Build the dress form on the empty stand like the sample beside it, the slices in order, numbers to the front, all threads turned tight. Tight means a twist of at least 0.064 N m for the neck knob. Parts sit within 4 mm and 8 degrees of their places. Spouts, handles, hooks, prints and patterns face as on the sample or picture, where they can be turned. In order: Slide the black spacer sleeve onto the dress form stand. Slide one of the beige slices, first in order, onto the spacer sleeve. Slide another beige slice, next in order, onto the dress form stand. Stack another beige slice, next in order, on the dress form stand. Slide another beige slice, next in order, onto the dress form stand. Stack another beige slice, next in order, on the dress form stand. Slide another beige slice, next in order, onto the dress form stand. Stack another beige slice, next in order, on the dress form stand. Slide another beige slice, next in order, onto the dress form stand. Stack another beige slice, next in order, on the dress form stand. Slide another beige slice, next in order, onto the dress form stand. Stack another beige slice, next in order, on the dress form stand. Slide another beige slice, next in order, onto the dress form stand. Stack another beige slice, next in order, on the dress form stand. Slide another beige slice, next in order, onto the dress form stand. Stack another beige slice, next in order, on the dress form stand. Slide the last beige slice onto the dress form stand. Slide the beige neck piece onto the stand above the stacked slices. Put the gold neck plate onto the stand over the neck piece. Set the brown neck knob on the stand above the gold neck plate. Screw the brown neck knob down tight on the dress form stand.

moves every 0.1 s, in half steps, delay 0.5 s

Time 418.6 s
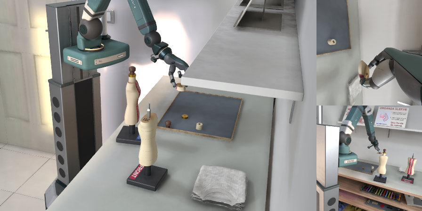C525 R530652632505576435600499506020t515522624i515571625m506544567e456540693

R465466400500518500500
R467466399500516500500
R467468399498516501500
R465470400498516501500t499506499i501494499m500500499
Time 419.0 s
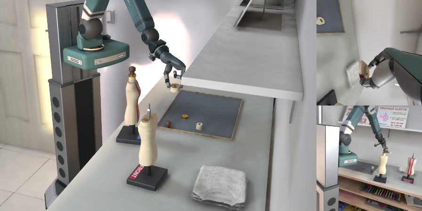C525 R524646614497576435600499494020t515522624i515571625m506544567e453540689

R465474400498514501500
R465476400498514501500
R466482404499514498500
R471488415499512498500
